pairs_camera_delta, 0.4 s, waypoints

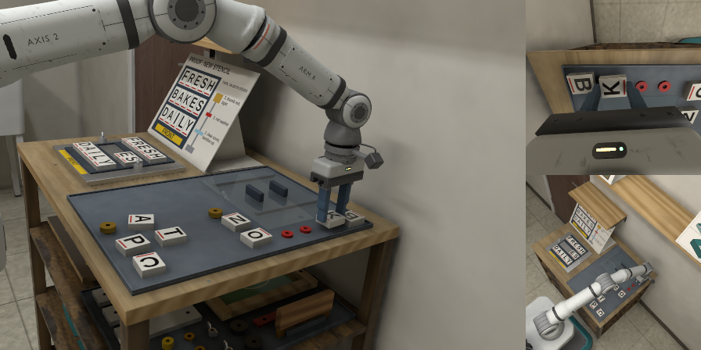R 144 79 963, -9 93 34, -77 16 -62, 47. Base. Camera 434, 9 -93 -35

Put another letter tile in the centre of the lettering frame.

position x=-67 y=-66 z=+21 rotation rx=+0.0 ry=+0.5 rz=+0.2 grip=-8
